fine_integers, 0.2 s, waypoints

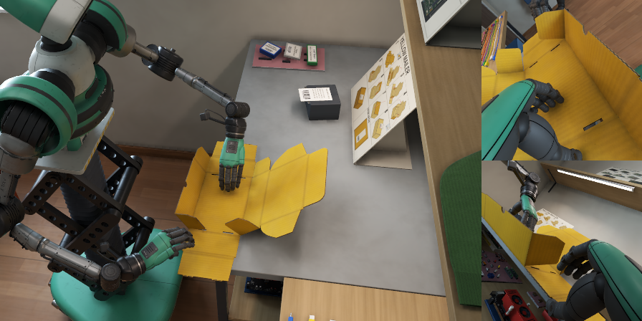R 343 -217 828, 52 53 -67, 47 49 74, 46, tips 15 17 124, 21 78 125, 4 78 125, -12 78 122, -28 80 109. L 426 76 818, -4 0 -100, 0 100 0, 78, tips 15 -2 125, 21 -92 126, 1 -96 126, -12 -92 122, -27 -92 108. Base. Camera 646 -1051 2000, -11 71 -70, 99 15 -1
34303,-21681,82844,9854,24279,10683,4596,1495,1662,12392,2099,7755,12525,444,7761,12513,-1246,7808,12169,-2787,8023,10904,42594,7574,81834,-44,-31027,56,7752,1472,-153,12466,2081,-9211,12550,144,-9599,12589,-1249,-9189,12163,-2718,-9231,10807,0,0,0

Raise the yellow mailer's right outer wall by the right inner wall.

37500,-22002,80310,9956,23995,11005,4604,1493,1647,12392,2095,7770,12526,443,7826,12499,-1250,7834,12165,-2783,8010,10905,42484,7931,80493,105,-30775,-441,7522,1489,-175,12420,2073,-9163,12552,427,-9098,12801,-1246,-9202,12161,-2749,-9393,10796,39,-3,-1
